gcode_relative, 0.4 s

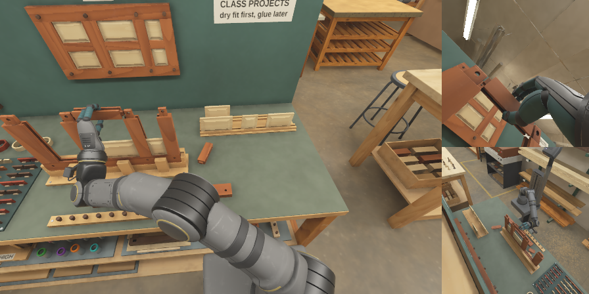R 492 460 1130, 99 -1 -14, 14 -1 99, 26, tips 13 20 104, 19 57 105, 5 58 106. Base. Head -5 48. Camera 18 153 1494, 67 -6 -74, -9 -100 0

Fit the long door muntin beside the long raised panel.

G91 G1 X0.2 Y-1.8 Z-6.0 A-1.1 B0.1 C-0.5 S10.8
